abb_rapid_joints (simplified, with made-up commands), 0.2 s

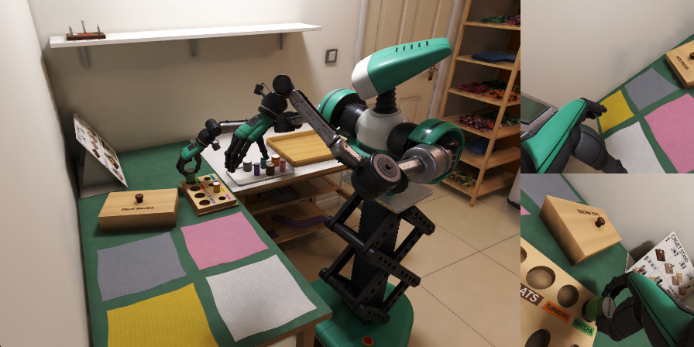R joints 30 66 -14 82 52 -60 4, 552 -558 89, -1 -20 -98, 99 -12 1, 35, tips 16 24 124, 24 73 125, 6 75 125, -10 43 56, -22 42 51. L joints 98 10 -54 81 48 -107 52, 566 -4 375, 0 1 -100, -100 0 0, 96, tips 15 12 123, 21 -106 124, 4 -106 125, -13 -107 122, -28 -104 102. Torso joints 244. Base. Camera 992 795 815, -45 -76 -47, -86 50 0
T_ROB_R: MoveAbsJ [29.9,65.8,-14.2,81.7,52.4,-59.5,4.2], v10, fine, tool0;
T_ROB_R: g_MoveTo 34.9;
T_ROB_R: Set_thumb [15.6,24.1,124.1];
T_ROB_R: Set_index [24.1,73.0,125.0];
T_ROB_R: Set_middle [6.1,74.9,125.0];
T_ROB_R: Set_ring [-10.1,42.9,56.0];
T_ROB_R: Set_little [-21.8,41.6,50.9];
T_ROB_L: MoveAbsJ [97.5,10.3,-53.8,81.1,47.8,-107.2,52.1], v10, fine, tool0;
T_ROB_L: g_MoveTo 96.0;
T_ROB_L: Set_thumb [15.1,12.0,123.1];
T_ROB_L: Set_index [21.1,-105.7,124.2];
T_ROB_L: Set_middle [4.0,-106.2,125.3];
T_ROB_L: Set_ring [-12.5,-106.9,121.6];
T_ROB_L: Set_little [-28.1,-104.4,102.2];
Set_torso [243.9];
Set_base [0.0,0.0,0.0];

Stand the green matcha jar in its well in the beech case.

T_ROB_R: MoveAbsJ [30.2,65.5,-14.5,81.4,52.1,-59.8,4.1], v20, fine, tool0;
T_ROB_R: g_MoveTo 20.3;
T_ROB_R: Set_thumb [16.9,37.2,121.0];
T_ROB_R: Set_index [23.6,67.1,124.0];
T_ROB_R: Set_middle [6.0,68.1,123.1];
T_ROB_R: Set_ring [-10.2,43.1,55.8];
T_ROB_R: Set_little [-21.4,41.6,50.9];
T_ROB_L: MoveAbsJ [97.5,10.3,-53.8,81.2,47.8,-107.2,52.1], v10, fine, tool0;
